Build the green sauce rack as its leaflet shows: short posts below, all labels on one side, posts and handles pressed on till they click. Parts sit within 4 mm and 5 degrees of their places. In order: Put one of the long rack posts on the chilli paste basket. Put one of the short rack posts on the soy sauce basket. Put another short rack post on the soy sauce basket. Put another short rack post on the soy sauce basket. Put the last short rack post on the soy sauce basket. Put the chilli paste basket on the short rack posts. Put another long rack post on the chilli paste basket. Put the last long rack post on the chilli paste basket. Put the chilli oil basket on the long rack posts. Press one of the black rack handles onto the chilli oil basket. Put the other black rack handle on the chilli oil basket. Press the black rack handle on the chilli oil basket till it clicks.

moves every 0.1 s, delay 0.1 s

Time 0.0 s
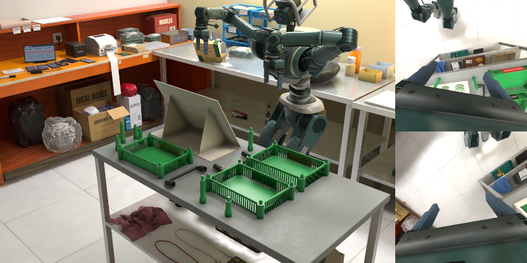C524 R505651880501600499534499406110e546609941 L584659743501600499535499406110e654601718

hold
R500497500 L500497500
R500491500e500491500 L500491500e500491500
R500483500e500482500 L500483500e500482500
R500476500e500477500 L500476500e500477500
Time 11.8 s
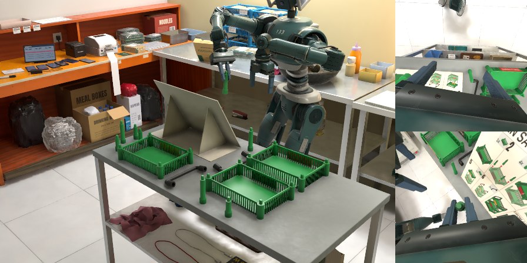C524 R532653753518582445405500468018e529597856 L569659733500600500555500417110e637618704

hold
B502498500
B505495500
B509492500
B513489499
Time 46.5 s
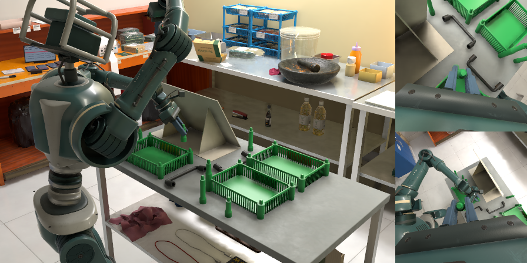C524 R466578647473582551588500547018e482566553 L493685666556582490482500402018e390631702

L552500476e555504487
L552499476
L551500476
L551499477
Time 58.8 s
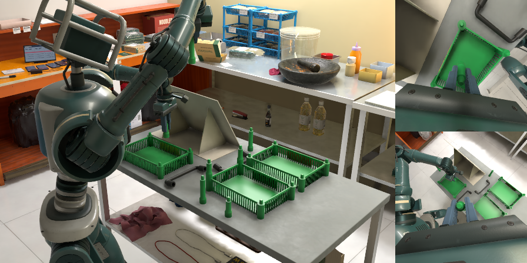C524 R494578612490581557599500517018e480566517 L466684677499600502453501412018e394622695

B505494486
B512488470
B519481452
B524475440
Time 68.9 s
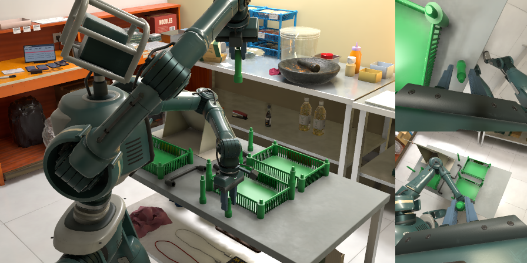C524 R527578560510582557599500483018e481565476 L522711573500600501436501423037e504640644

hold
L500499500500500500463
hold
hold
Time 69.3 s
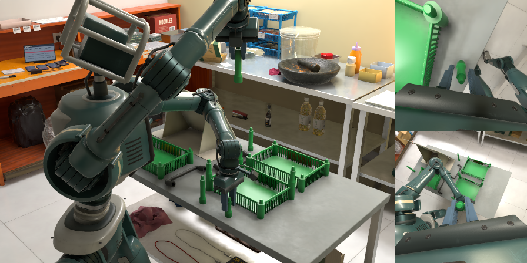C524 R527578560510582557599500483018e481565476 L522711573500600501436501423024e504640644

hold
hold
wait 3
L501489500
L504478500
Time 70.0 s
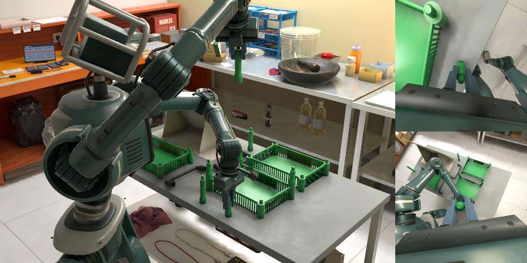C524 R527578560510582557599500483018e481565476 L522710573500600501436500423018e504640644

L514472498
L526473497
L536473496500501500500
L540475495e512487488
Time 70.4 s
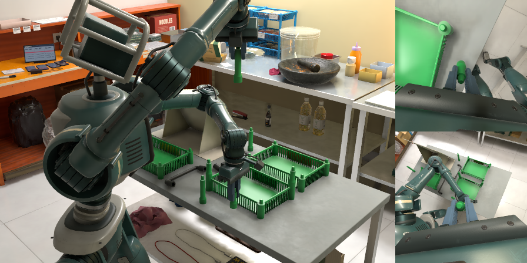C524 R527578560510582557599500483018e481565476 L530699573500600501436500423018e507635642

L539478495e513487485
L536481496
L527489497
L517497498499500500500
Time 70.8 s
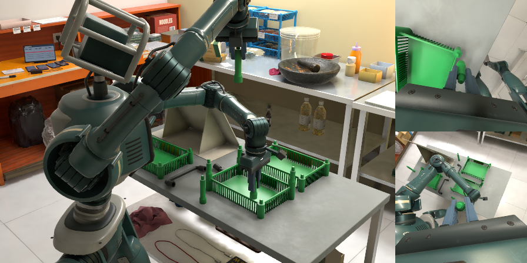C524 R527578560510582557599500483018e481565476 L546690571499600501436500423018e511631636

L509503500
L504505500
L502504500500500499500
hold
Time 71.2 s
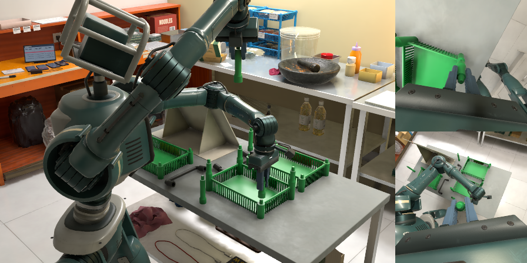C524 R527578560510582557599500483018e481565476 L550691571500600500436500424018e512632635

hold
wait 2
L499501500
L499503500501500500500
L499505500
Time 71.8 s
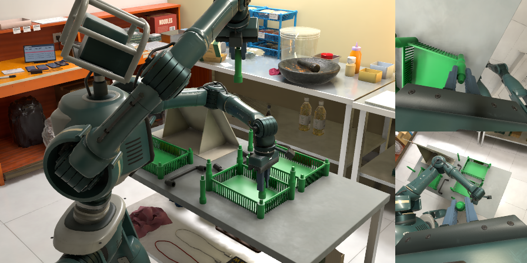C524 R527578560510582557599500483018e481565476 L550691571500600500436500423018e512632635

L500506499
L500506500
L500506500
L500505500
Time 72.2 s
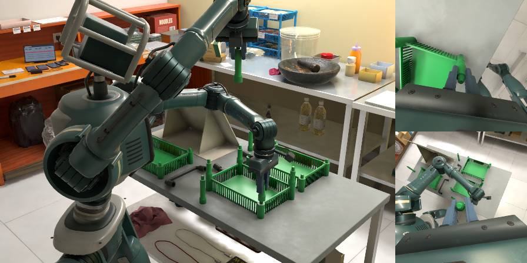C524 R527578560510582557599500483018e481565476 L550694571500600501436501424018e512633635

L500505500
L500506500
L500506500
L500506500
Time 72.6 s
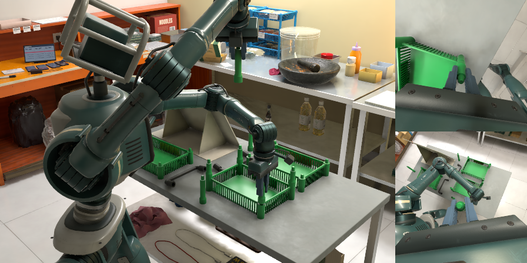C524 R527578560510582557599500483018e481565476 L550697571500600501436501424018e512634635

L500505500
L500508500
L500510500
L500512500
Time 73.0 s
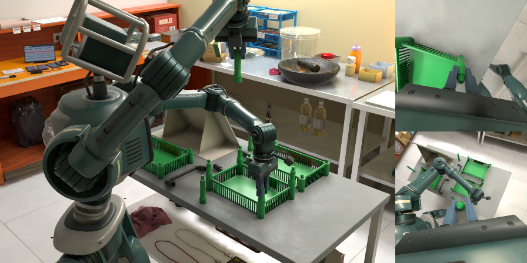C524 R526578560510582557599500483018e481565476 L550697571500600501436501424018e512634634

L500514500
L501501500
hold
L500501500
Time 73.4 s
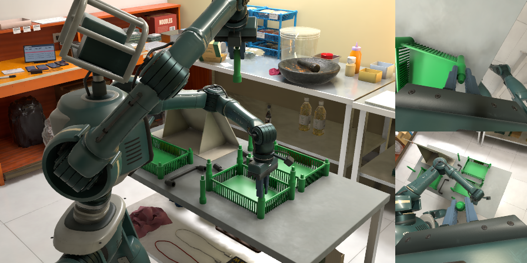C524 R527578560510582557599500483018e481566475 L550697570500600501436501423018e512634635

hold
hold
hold
L500501500501500501519
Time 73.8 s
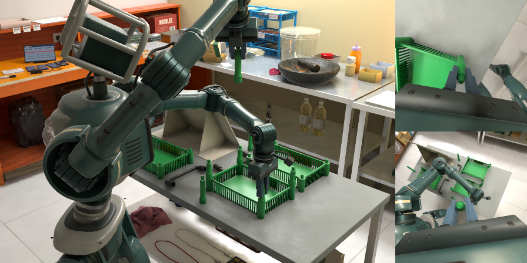C524 R527578560510582557599500483018e481565476 L550697570500600501435501424018e512634635

hold
L500500500
hold
L500496500
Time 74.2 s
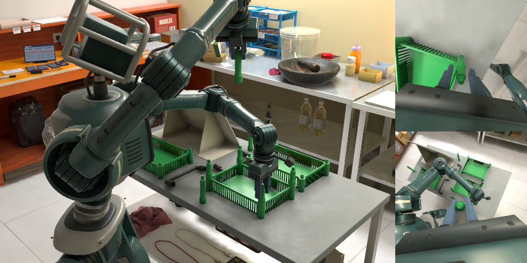C524 R527578560510582557599500483018e481565476 L550697570499600502435501424037e512634634

L500485500
L501473503500500500491
L504464512
L507463523500501500500
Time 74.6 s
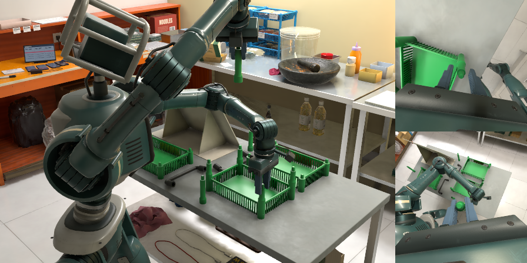C524 R527578560510582557599500483018e481565476 L550689571500600502435501424029e512630636

L512471535499502500500
L516481545
L518489550500502500500
L518494551
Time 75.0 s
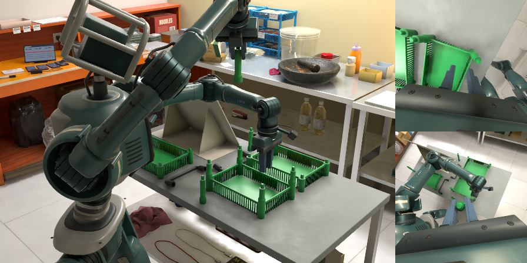C524 R527578560510582557599500483018e481565476 L555678588499600501434500425028e505626645

L517499551500502500500
L518501552500502500500
L518503551500502499500
L517508549500502499500
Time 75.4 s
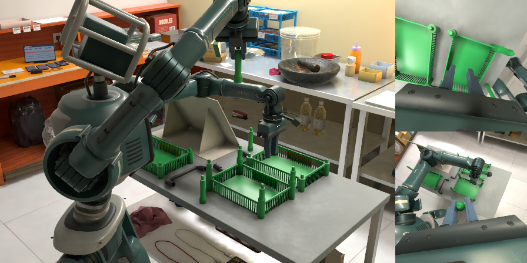C524 R527578560510582557599500483018e481565476 L563678610499600500432499427028e500626651

L516521544501502500500
L513533538501502500500e497506502
L511541530500502499500
L509541525500502499500
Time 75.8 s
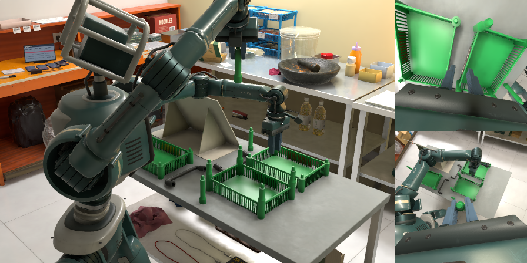C524 R527578560510582557599500483018e481565476 L569688628499600500429500429028e498629652

L506534517
L504523511
L502513506
L501507504
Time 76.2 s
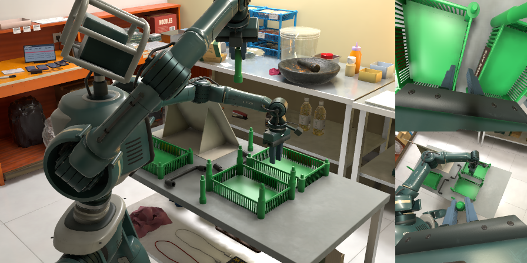C524 R527578560510582557599500483018e481565476 L571700634499600500428500430028e499632651

hold
hold
hold
L500509501
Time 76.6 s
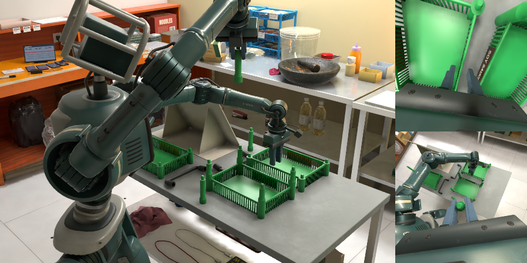C524 R527578560510582557599500483018e481565476 L571701635500600500428500430028e499633651

L499518501500500501500
L499523501
L500523500
L499522500
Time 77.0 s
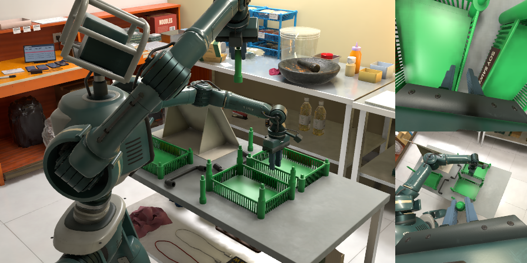C524 R527578560510582557599500483018e481565476 L571710635499600500428499430028e500636649

L500518500
L500510500
L500504500
hold
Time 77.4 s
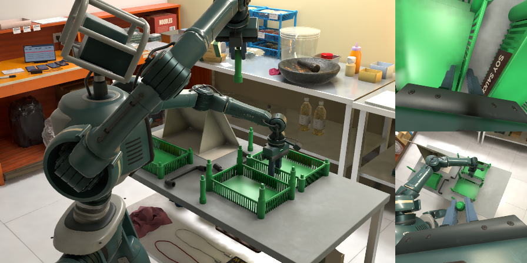C524 R527578560510582557599500483018e481565476 L571715635499600500428499430028e501638648

L500500501501500500472
hold
hold
hold
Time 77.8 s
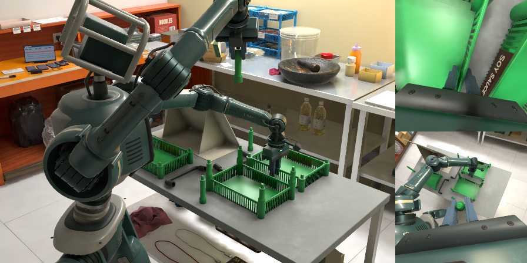C524 R527578560510582557599500483018e481565476 L571715636499600501428500430010e501638648

hold
hold
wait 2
L500486500
L500471500
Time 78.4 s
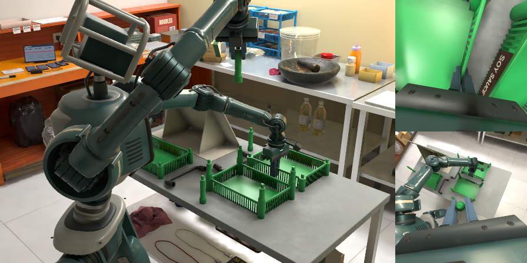C524 R527578560510582557599500483018e481565476 L570713636498600501428500430005e500637649

L500458500
L500451499
L500445499
L499444498500501500500
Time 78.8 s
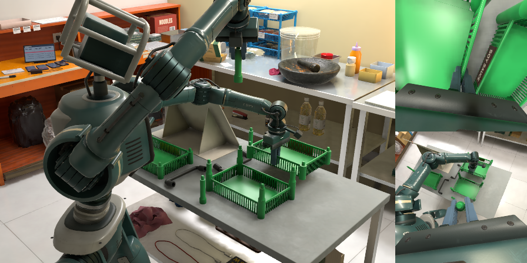C524 R527578560510582557599500483018e481565476 L571696635499600501428500430005e498630652

L492447492
L483453482
L471468472500501500500
L463483464e483492514
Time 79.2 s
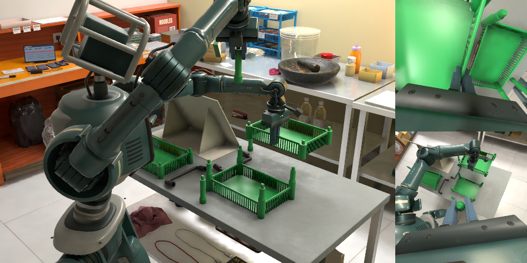C524 R527578560510582557599500483018e481565476 L566675630499600501428500431005e495624656

L460495461
L459499459
L458501458
L459501459499501500500
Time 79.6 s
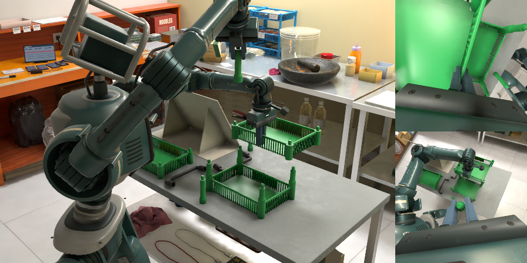C524 R527578560510582557599500483018e482565476 L549673614499600501427500431005e490623659

L459504460
L462508462
L471512470
L481515481
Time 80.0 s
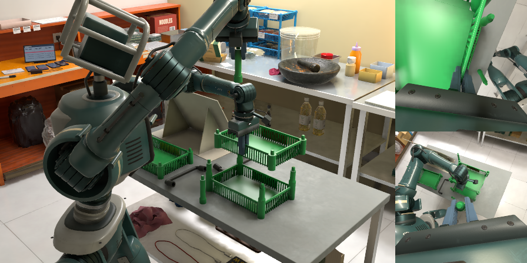C524 R527578560510582557599500483018e481565475 L533675598500600500427500432005e491625659

L489512489
L494507494
L497503497
hold
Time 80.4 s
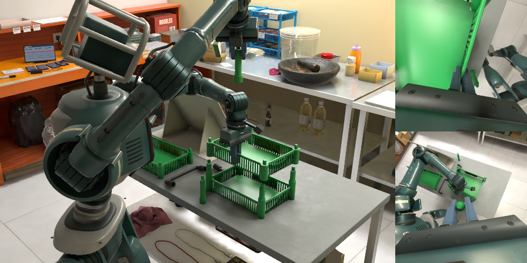C524 R527578560510582557599500483018e481565475 L529679593499600500427500432005e491626658

hold
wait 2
L500501500
L500503501
L499505501501500499500
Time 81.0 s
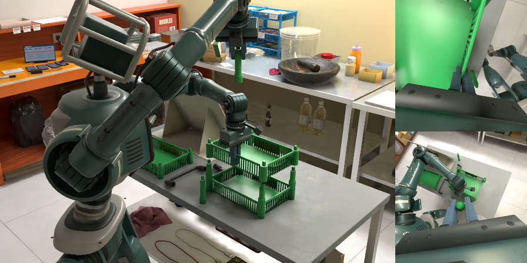C524 R527578560510582557599500483018e481565475 L529680593499600500427499432005e491626658

L499505500
L499505500
L500505500
L500505500
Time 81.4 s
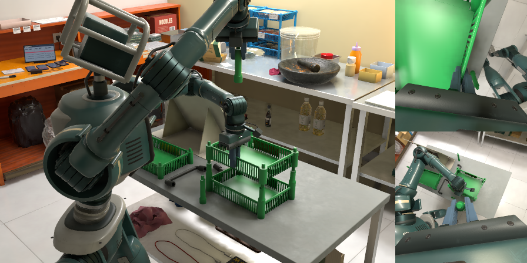C524 R527578560510582557599500483018e481565475 L528683594500600500427500432005e491627658

L500505500
L500506500
L500506500
L500505500
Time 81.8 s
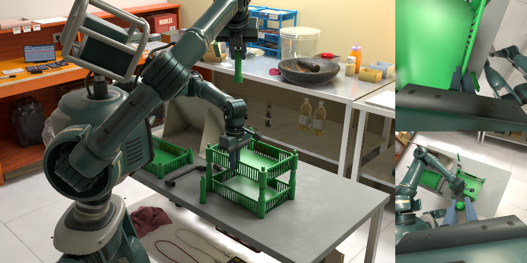C524 R527578560510582557599500483018e481565475 L528685593500600500427500432005e491628658

L500505500
L501505500
L501506500
L500500500500500500500
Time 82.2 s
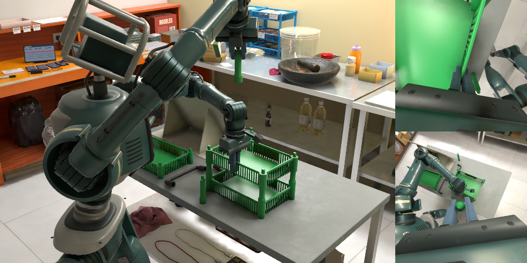C524 R527578560510582557599500483018e481565475 L528686593500600501427501432005e491628658

hold
hold
hold
hold
hold
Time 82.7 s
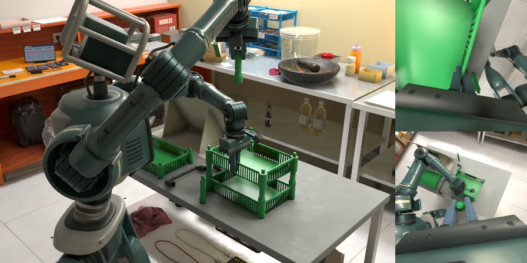C524 R527578560510582557599500483018e481565475 L528686593500600501427501432005e491628658

L500500501500500499523
L500500501499500500500
hold
hold
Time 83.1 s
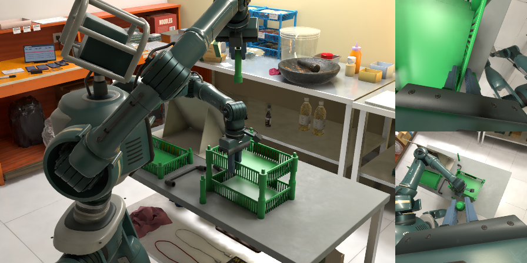C524 R527578560510582557599500483018e481565475 L528686594500600500427500432028e491628658

hold
R504501501 L500491500
R510502503500501500500 L500478500500500500509
R518514505 L503468507501496498500
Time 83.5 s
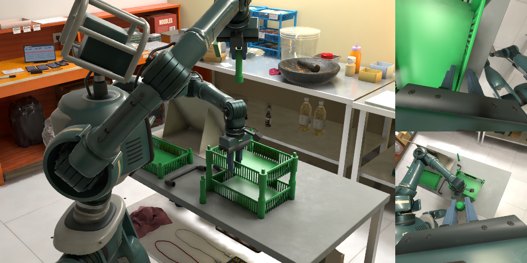C524 R530579561510582557598500482018e482566477 L529680594500600500427500431037e491627658

R525532507500502500500 L506465518502490495500
R529546508500502500500 L510470531503483492500
R527550508 L513479543505476490500
R523551508500501500500 L515487550505472488500
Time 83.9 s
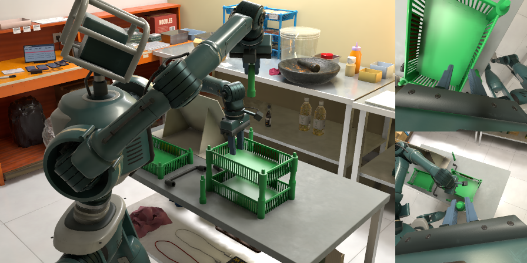C524 R540595564511582556598500481018e489573478 L532670606510599506445510417037e484623663

R520552507 L516490552506471487500
R517553507e513519501 L516492552506472487500
R515554507499500499500 L516494552506472488500
R512554507 L515496552505472488500
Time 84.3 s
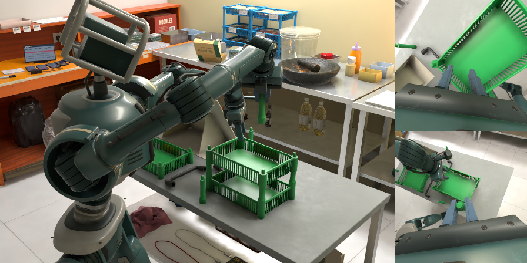C524 R547618567511582556598500480018e495582479 L539666628523595521487524404037e473622668

R508555507500499500500 L514498553506472487500
R505555507501498500500 L514499553506472487500
R504555507500498500500 L514499553506472487500
R502545506 L514498553506472487500
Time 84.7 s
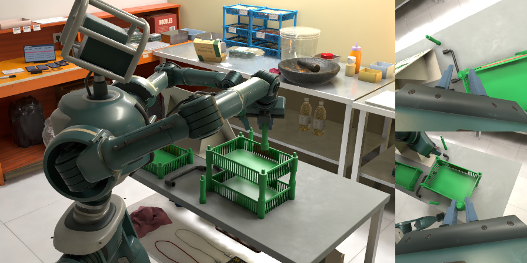C524 R550642570510582556598500482018e501593479 L545665651527588540532530410037e467622670

R501534503500499499500 L513498553506472487500
R500521500 L512499553505472487500
R500512499500500500500 L512500552505472487500
R501506500 L512505549506471488500
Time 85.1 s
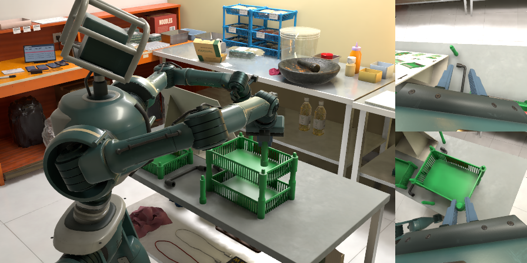C524 R550653571510582556598500483018e502598479 L550665676521578559575526439037e467623670

L511513545506471488500e516503496
L508523540506472487500e518504494
L507531536506472487500e521507492
L506536532505473488500
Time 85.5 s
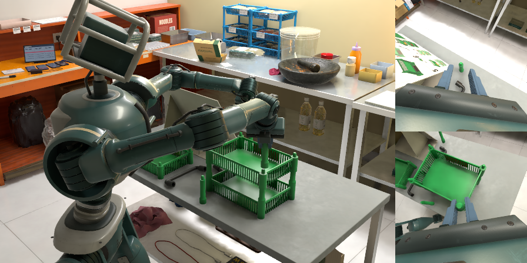C524 R550653571510582556598500483018e503598480 L553675693507569572596514477037e475625667

L506536529505474488500
L504531522504479490500
L503522515503486493500
L502513509501491496500
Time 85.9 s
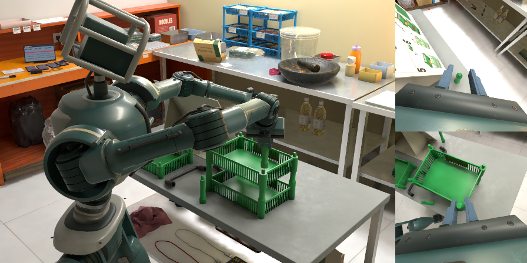C524 R550653571510582556598500483018e503598480 L555686702496565576600502504037e484630662

L501507505501495498500
L501504502
hold
L501501499500500500500
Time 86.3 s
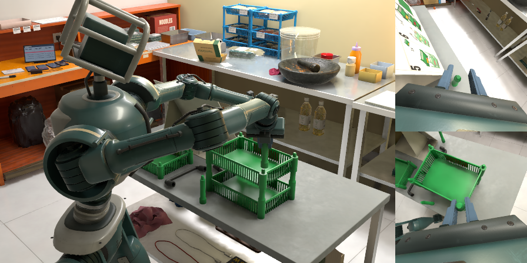C524 R550653571510582556598500483018e503598480 L555688704494564576600500508037e486631661

hold
L500500500
R499501500
R498503501500500501500
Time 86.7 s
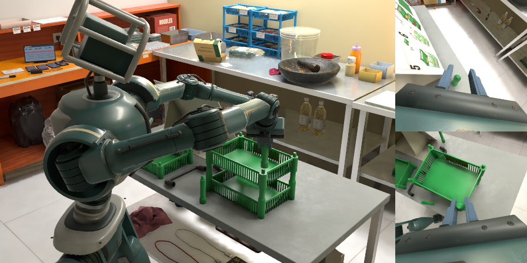C524 R550653571510582556598500483018e503598480 L555688703494564576600500508037e486631661

R499505501
R500506501501500501500
R500506500
R500506500
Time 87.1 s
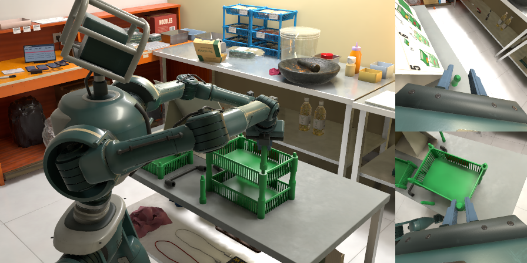C524 R550656572509582557598501483018e503600480 L555688703494564576600500508037e486631661

R500506500
R500506500
R500506500
R500506500
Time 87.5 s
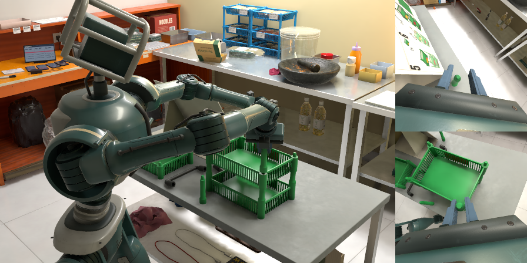C524 R550658572509582557598501482018e503601480 L555688703494564576600500508037e486631661

R499506500
R500506500
R500507500
R500510500
